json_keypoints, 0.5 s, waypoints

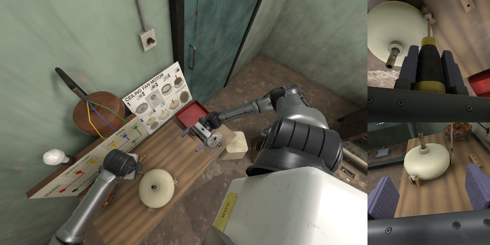R 277 -254 1000, 26 96 -9, 96 -26 0, 94. L 422 -4 1025, 0 0 -100, 48 -87 0, 29. Base. Camera 193 -52 1675, 23 -37 -90, -85 -53 0
{"right": {"points": [245.5, -368.9, 1010.7, 222.2, -238.5, 1000.3, 331.9, -268.5, 1000.5]}, "left": {"points": [421.7, -4.0, 1144.6, 433.5, -25.0, 1024.5, 409.8, 17.8, 1024.6]}, "base": [0.0, 0.0, 0.000]}

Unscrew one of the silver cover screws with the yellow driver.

{"right": {"points": [245.7, -368.6, 1010.8, 222.4, -238.3, 1000.4, 332.0, -268.3, 1000.6]}, "left": {"points": [422.1, -3.1, 1145.0, 415.4, -11.0, 1025.0, 427.8, 4.7, 1025.0]}}
